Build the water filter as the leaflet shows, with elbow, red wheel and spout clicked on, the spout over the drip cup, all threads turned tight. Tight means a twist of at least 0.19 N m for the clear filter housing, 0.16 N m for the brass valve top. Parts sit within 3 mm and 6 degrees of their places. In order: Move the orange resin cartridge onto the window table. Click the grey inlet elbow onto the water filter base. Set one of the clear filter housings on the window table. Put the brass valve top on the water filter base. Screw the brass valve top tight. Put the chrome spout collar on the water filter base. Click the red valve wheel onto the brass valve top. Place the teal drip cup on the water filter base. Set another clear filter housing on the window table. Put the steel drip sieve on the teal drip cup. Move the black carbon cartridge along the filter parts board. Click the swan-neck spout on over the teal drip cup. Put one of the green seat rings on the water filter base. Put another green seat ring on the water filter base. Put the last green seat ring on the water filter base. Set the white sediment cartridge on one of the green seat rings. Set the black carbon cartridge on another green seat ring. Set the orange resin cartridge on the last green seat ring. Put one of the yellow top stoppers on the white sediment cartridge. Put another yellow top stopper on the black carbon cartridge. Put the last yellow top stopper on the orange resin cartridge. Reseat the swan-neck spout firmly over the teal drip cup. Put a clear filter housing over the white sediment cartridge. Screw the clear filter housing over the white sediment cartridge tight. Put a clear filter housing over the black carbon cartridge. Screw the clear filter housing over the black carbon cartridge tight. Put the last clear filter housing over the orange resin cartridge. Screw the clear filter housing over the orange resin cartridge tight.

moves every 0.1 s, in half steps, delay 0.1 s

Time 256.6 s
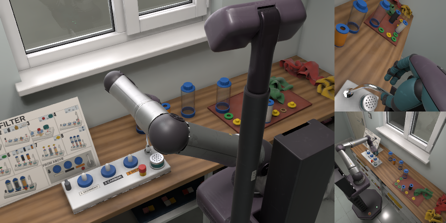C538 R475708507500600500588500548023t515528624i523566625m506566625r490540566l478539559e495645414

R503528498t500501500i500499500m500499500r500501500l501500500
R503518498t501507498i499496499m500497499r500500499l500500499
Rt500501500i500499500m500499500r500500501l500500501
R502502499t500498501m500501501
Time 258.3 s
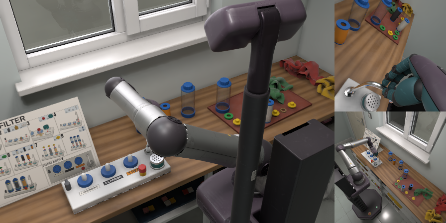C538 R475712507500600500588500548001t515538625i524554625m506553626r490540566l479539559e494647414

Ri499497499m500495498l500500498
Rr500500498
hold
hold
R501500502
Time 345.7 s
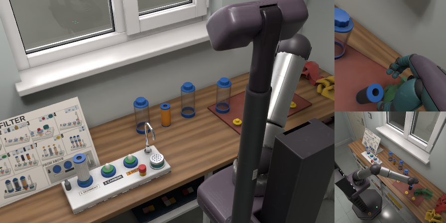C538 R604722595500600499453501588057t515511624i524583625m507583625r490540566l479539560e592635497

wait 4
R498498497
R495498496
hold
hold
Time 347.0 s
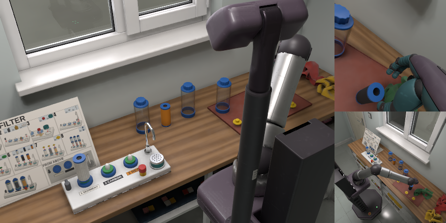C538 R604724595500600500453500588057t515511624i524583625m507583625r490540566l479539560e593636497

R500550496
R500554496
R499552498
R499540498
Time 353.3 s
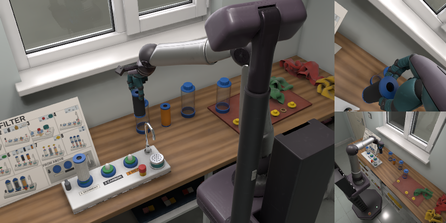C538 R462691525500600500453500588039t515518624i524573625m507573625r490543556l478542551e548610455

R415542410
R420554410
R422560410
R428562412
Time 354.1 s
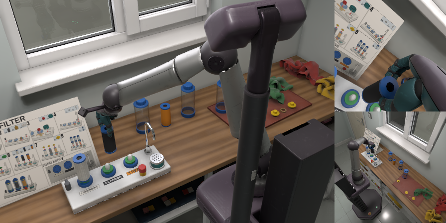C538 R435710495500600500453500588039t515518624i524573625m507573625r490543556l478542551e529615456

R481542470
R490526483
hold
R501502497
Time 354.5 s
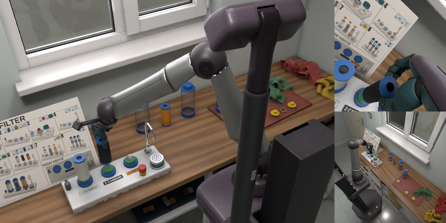C538 R432717490500600500453500588039t515518624i524573625m507573625r490543556l478542551e522618456

hold
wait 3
R505498502
R507498501
hold
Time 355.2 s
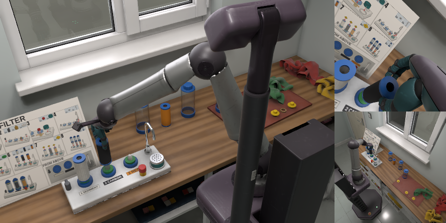C538 R431717490499600500453500588039t515518624i524573625m507573625r490543556l478542551e522618456

hold
hold
R502510499498500501500
R502522499
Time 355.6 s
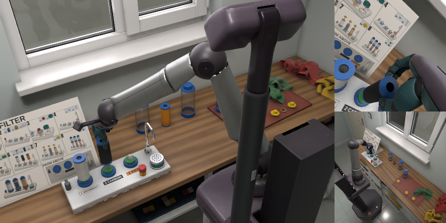C538 R432717490499600500453500588039t515518624i524573625m507573625r490543556l478542551e522618456

R502534499498500501500t501512498
R502538499498500501500
R503536498
R503530498
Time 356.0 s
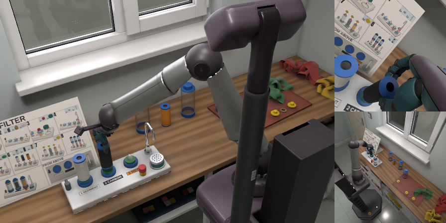C538 R432724490499600498453501588039t515518624i524573625m507573625r490543556l478542551e519620456

R503520498
hold
hold
hold
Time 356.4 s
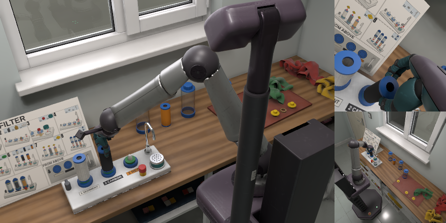C538 R432727490499600498453501588039t515518624i524573625m507573625r490543556l478542551e517621456

Rt501506500i500497500m500497500
R502496499t500499500i500499500m500499500
Rt500498500i500502500m500502500
Rt500496500i500505500m500504500
Rt500494500i500509500m500509500r500499502l500499501
Rr500500504l501498505
Rt500497500r500499504l500499503
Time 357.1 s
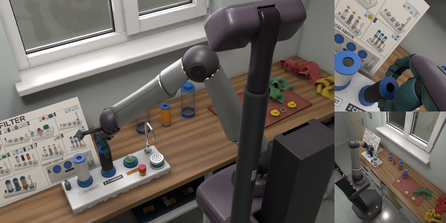C538 R432727490499600498453501588052t515513625i524579625m507579625r490542557l478542551e517621456

Rr500497504l501498506
R503488501t500499500i500501500m499501500r500498504
R504472500r500499505
R506450503l500500502
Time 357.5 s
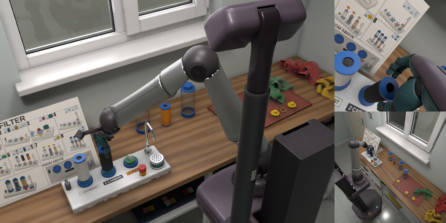C538 R432726490499600498453501588056t515511624i524582625m507582625r490540562l479539557e518621456

R510432510500498500500r500500502
R521428525500494500500r500500501
R533436543500492500500
R550454564500488500500
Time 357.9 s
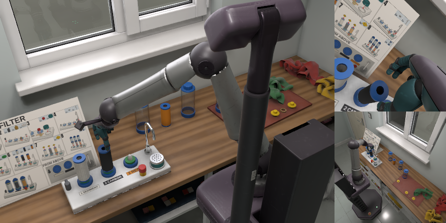C538 R433717492499600499452501588057t515510624i524583625m506583625r490540565l478539559e524618456

R561468585500484500500
R571480598500482500500
R575486602500480500500
R578490603500480500500
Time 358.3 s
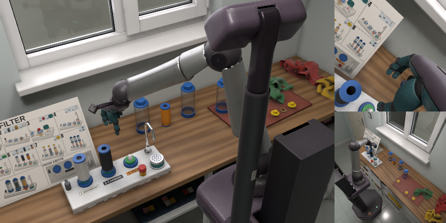C538 R442710505499600498444501583057t515510624i524583625m506583625r490540566l478539559e533614459

R576494604500480500500
R577498606503482501500
R577502606503480501500
R579504605503480501500
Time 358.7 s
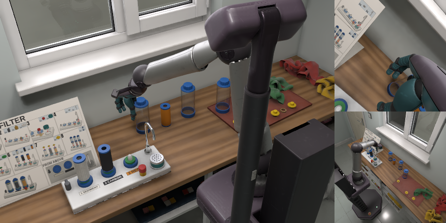C538 R456709525500600499434501575057t515510624i524583625m506583625r490540566l478539559e543614467

R577506606500480500500e557516573
R579508605500480500500e563524579
R577510606500480500500e567530584
R579512605501480502500e569536583
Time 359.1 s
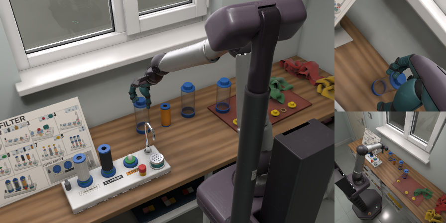C538 R467711541500600499427501568057t515510624i524583625m506583625r490540566l478539559e550616477

R576514604501480502500e569544583
R574520599501482502500e565550580
R567532591502484499500e559556577
R554544573502486499500e547554568
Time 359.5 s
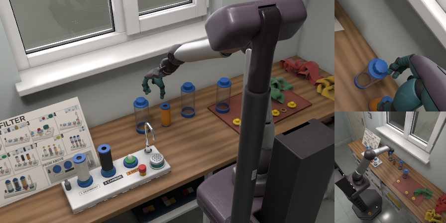C538 R480713560500600499419500559057t515510624i524583625m506583625r490540566l478539559e561623491

R540554551500490500500e531548556
R525552532
R514544517501496502500
R508532507
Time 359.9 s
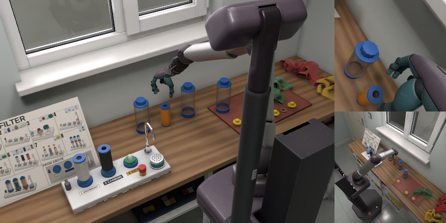C538 R487722570500600499415501553057t515510624i524583625m506583625r490540566l478539559e568631501

hold
hold
hold
hold
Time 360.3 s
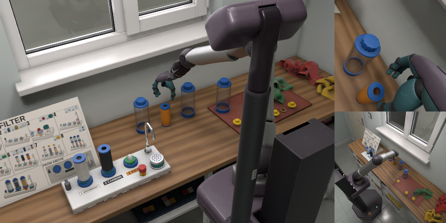C538 R488726571500600500415500552057t515510624i524583625m506583625r490540566l478539559e569634504

R499510498502502499500
R497524499
R498542497
R499552498
R502556499
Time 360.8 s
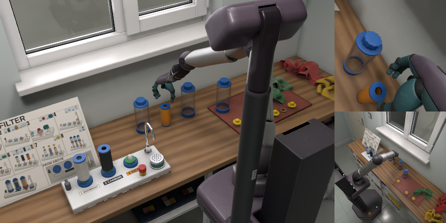C538 R488730571500600500415500553057t515510624i524583625m506583625r490540566l478539559e567635505

R502552499
R501542497
R501530497
R501516497
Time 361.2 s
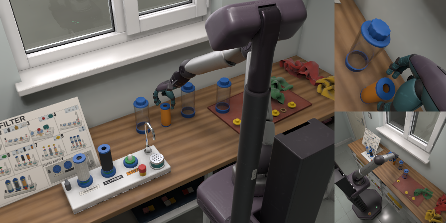C538 R488739572500600500415500553057t515510624i524583625m506583625r490540566l478539559e566638509

hold
hold
hold
Rt500505500i500495500m500495500
hold
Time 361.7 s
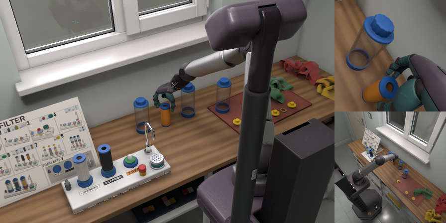C538 R488741571500600500415500553057t515510624i524583625m506583625r490540566l478539559e566639509

Rt500505500i500495500m500495500
Rt500504500i500495500m500495500
Rt500504500i500495500m500495500
Rt500504500i500495500m500495500
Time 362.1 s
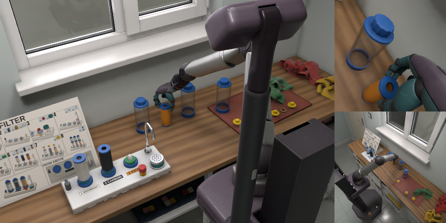C538 R488741571500600500415500553045t515516625i524576625m506576625r490540566l478539559e566639509

Rt500504500i500495500m500495500
Rt500501500i499499500m501500500
Rt500506499i499498499m500499499r500500499
Rt501511498i499496499m500497499r500500497l501500497
Rt501512498i499494499m500495499
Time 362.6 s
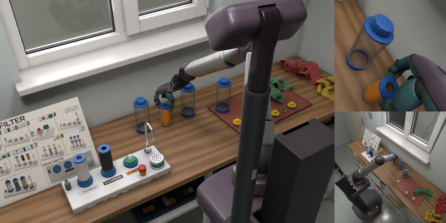C538 R488741571500600500415500553040t515518624i524574625m506574625r490540565l478539559e566639509

Rr500500497
Rt501511498i499492499m500493498r500500497l501501498
Rl501501498
Rr500500497l500501498
hold
Ri500494499r500501497l500500498
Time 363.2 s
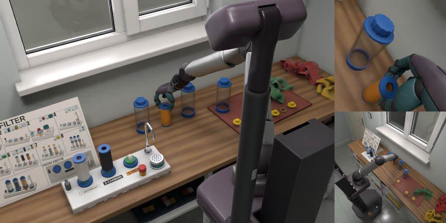C538 R488741572500600500415500553039t515518624i524573625m506573625r490540560l479540554e566639509

R501488497
R500468496t500512498m500495499r500501498l500501498
R498440492500502500500
R494410485
R489386476500504500500t501512498r500501499l500501499
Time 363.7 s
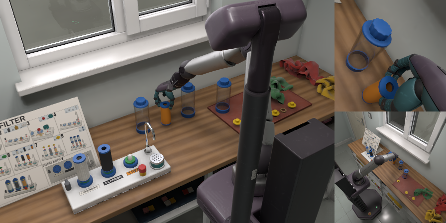C538 R488735571500600500416500554039t515519624i524572625m506573625r490541557l478541552e566635505

R484374468500506500500
R479370459500508500500
R475372452499510498500m500494498r499501499
R470380439497514499500
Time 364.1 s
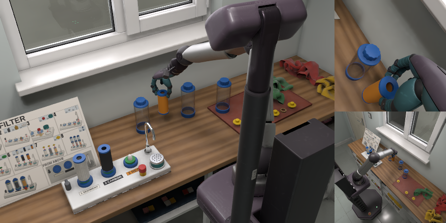C538 R485717566500600500417500556039t515519624i524573625m506573625r490542556l478542551e565627496

R462394423498518501500
R454412406498520501500
R448430394500522500500
R445442386499524498500
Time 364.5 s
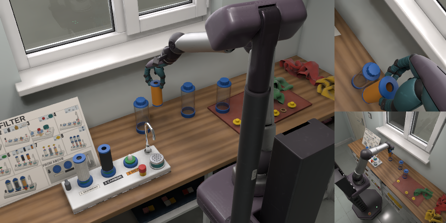C538 R479698554500600500423500564039t515519624i524572625m506573625r490543556l478542551e560617480

R444448383497524499500
R444452383498524501500
R444458383498526501500
R445474384498526501500
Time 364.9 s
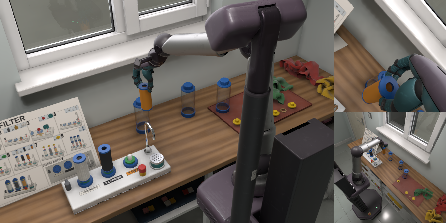C538 R469689534500600499433501574039t515519624i524572625m506573625r490543556l478542551e555611463

R446496391498524501500
R452528401500522500500
R459562415500518500500
R468590431498514501500e465508527
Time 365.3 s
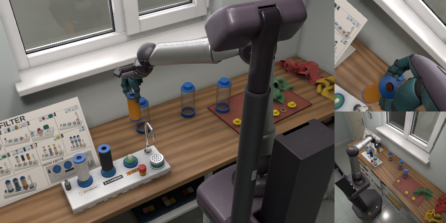C538 R459688515500600498444501583039t515519624i524572625m506573625r490543556l478542551e553610456

R474606446498512501500e456512536
R481604458e453514535
R487594468500506500500e453516531
R494576476500504500500
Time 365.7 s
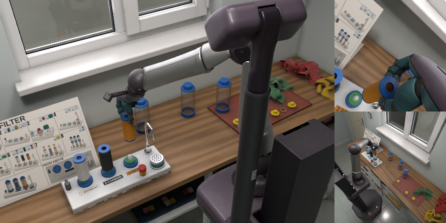C538 R454705505500600498451502587039t515519624i524572625m506573625r490543556l478542551e546611461

R497556483501504502500
R500536491t502512498
hold
hold
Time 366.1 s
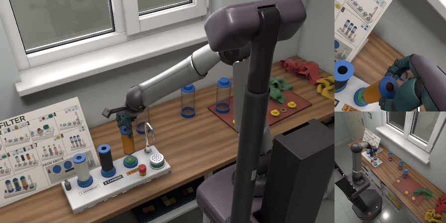C538 R453716502499600498452501588039t515519624i524572625m506573625r490543556l478542551e540614464

hold
hold
R504510500498500501500
R504522500
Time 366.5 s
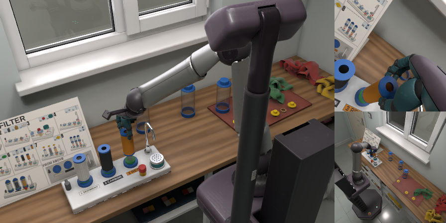C538 R453717502499600498453501588039t516519624i524572625m506573625r490543556l478542551e540614464

R503534498499500503500
R502538499499500503500
R503536498
R503530498
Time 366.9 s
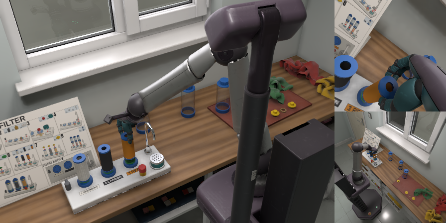C538 R453723502498600497453501588039t516519624i524572625m506572625r490543556l478542551e537615466

R503520498
hold
hold
hold
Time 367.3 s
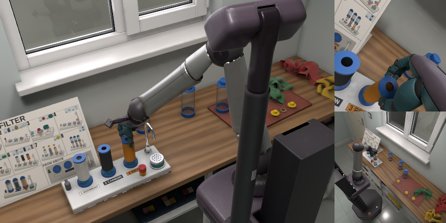C538 R453727502498600497453501588039t516519624i524572625m506572625r490543556l478542551e535616467

Rt500509499i499495499m500496499
R502496499t500503500i500498500m500499500
Rt500499500i500501500m500501500
R502492499t500497500i500504500m500503500
R503484498t500495500i500505500m500505500
R503472498t500492500i500509500m500509500r500500503l501498503
R504466500t500496500i499507500m500507500r500499504l500499503
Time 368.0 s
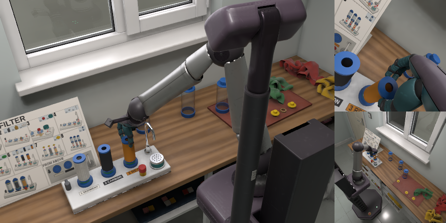C538 R453726502498600497453501588045t516515625i524576626m506576625r490543556l478542551e535616466

R503466501i499504500m500504500r500498507l500499504
R503476501r500499504l500499502
Rr500500504l501498504
Rr500500502
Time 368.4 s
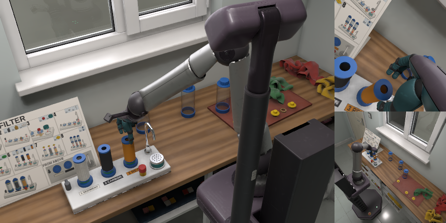C538 R453720502498600497453501588056t515511625i524582626m506582625r490541562l478540555e538614465

Rr500500502l501499503
Rr500500502
Rr500500502l500500502
R507490501t500512500i500488500m500488500r500499502
R517476506
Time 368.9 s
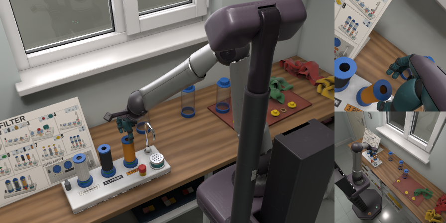C538 R453720502498600497453502588056t515511625i524582626m506582625r490541565l479539559e538614465

R533456514t499511500i500489500m500489500
R550436525500498500500t500504499i500498499m500498499r500500499l501500499
R567426534t500502500i500498500m500499500l501500500
R583426543502496499500t500502500i500497500m500498500l501500499
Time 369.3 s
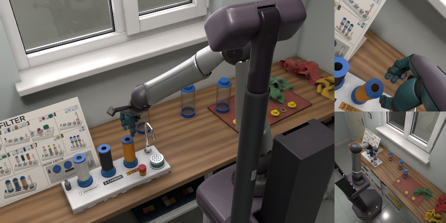C538 R457714504498600497452502588032t515523624i524570626m506570625r490540566l478539560e544612461

R597442551t500501500i500499500m500499500l500501500
R609466556502496499500t500504499i500498499m500498499
R613490558t499500500i500501500m500501500
R616510559500496500500t500499500r500500501
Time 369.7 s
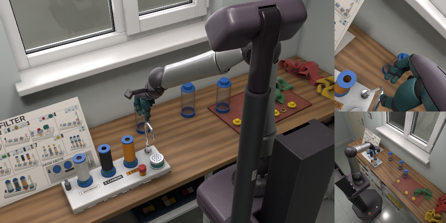C538 R472704512498600498451501587028t515525624i524568625m506569625r490540566l479539559e556609451

R616524559m500501501l500499500
R616532559502496499500
R616536559502496499500
R613538558502496499500
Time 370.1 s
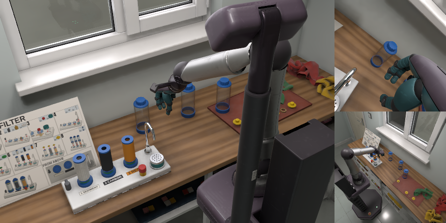C538 R492707523498600498449501586030t515524624i524569625m506570625r490540566l478539559e559609446

R613540558502496499500
R613542558502496499500
R613542558502496499500
R613540558502496499500
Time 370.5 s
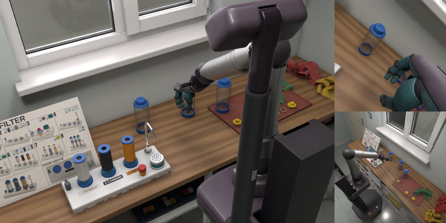C538 R511714533499600498447501585030t515524624i524569625m506570625r490540566l478539559e560609450

R612540557502496499500e544510562
R612540557502496499500
R612540557502496499500
R612540557502496499500
